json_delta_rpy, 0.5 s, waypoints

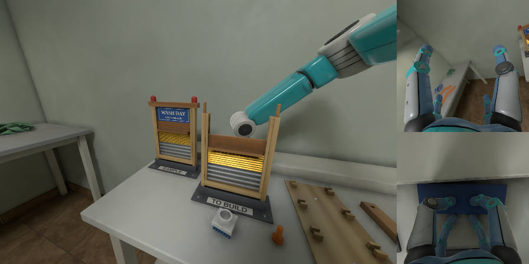R 449 -453 12, 15 -23 -96, -96 20 -20, 38, tips 0 -26 123, 26 0 123, 0 25 123, -26 0 123. L 388 358 533, 93 -36 -8, -35 -93 8, 126, tips 0 73 123, 73 0 123, 0 -73 123, -73 0 123. Base. Head -34 17. Camera 153 -52 320, 79 -54 -30, -57 -82 0

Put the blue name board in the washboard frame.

{"right": {"position": {"x": 0.0, "y": -8.9, "z": -1.3}, "rotation": {"roll": -1.0, "pitch": -0.5, "yaw": 3.0}, "grip": 0.32, "thumb": {"thumb_x": 0.0, "thumb_y": -0.4, "thumb_z": -0.1}, "index": {"index_x": 0.1, "index_y": 0.0, "index_z": 0.0}, "middle": {"middle_x": 0.0, "middle_y": 2.2, "middle_z": 0.6}, "ring": {"ring_x": -0.6, "ring_y": 0.0, "ring_z": 0.6}}, "left": {"position": {"x": 0.3, "y": -0.6, "z": 0.0}}}
